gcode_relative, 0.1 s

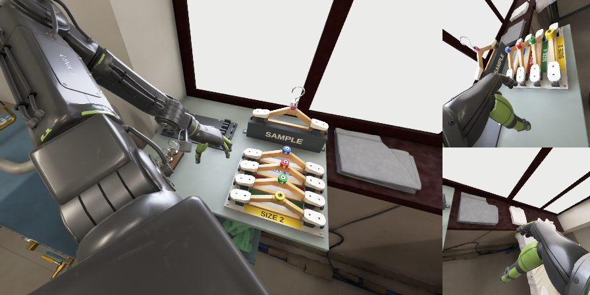R 578 -112 400, 0 0 -100, 100 0 0, 96, tips 15 -12 123, 21 106 124, 4 106 125, -13 107 122, -28 104 102. L 294 428 123, 0 0 -100, -95 33 0, 90, tips 15 5 124, 23 -99 126, 6 -101 125, -10 -40 66, -21 -39 59. Base. Head 54 48. Camera 69 67 641, 39 54 -74, 81 -59 0

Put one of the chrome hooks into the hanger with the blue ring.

T1 G91 G1 X0.2 Y-0.6 Z-0.1
T2 G91 G1 X-17.5 Y11.8 Z2.7 A0.3 B-0.1 C-7.6 S69.2
T2 M100 (thumb) 0.1 -3.5 0.2
T2 M100 (index) 0.4 3.7 0.3
T2 M100 (middle) 0.0 3.9 0.0
